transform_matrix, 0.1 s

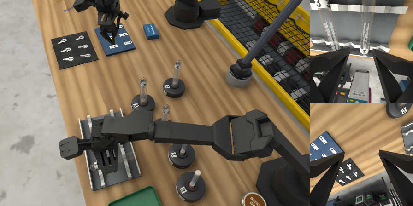R 485 -157 204, -3 1 -100, 39 92 0, 66. L 609 232 84, 18 -14 -97, -1 99 -14, 42. Camera 575 558 782, -20 -55 -81, -96 29 4
right matrix: -0.922 0.386 -0.032 0.485 0.386 0.922 0.015 -0.157 0.035 0.001 -0.999 0.204; gripper: 0.066
left matrix: -0.983 -0.006 0.183 0.609 -0.032 0.990 -0.138 0.232 -0.180 -0.142 -0.973 0.084; gripper: 0.042

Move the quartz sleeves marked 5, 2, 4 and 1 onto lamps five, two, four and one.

right matrix: -0.922 0.386 -0.032 0.485 0.386 0.922 0.015 -0.157 0.036 0.001 -0.999 0.204
left matrix: -0.983 -0.026 0.182 0.615 -0.051 0.990 -0.135 0.238 -0.176 -0.142 -0.974 0.078
